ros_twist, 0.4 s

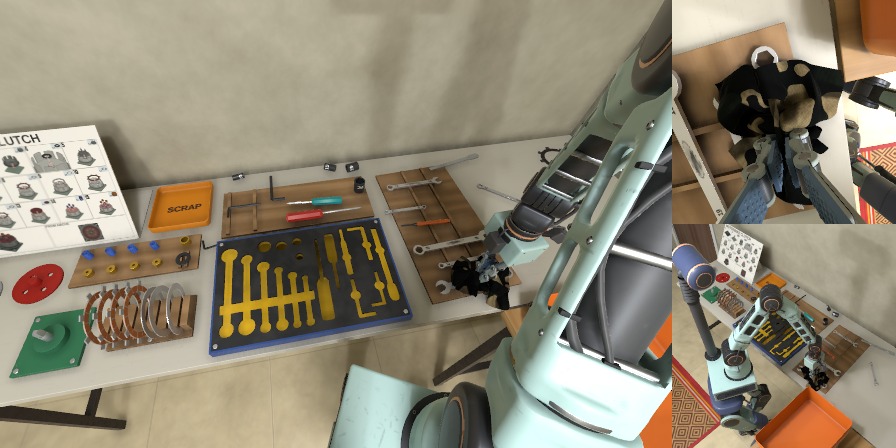R 413 -82 48, 0 0 -100, -87 -50 0, 4. Base. Camera -9 157 680, 58 18 -80, 30 -96 0

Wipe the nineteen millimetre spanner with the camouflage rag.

twist: {linear: {x: 0.030, y: -0.008, z: 0.066}, angular: {x: 0.00, y: 0.00, z: 0.00}}
gripper: {position: 0.000}
cmd_vel: {linear: {x: 0.000, y: 0.000}, angular: {z: 0.000}}
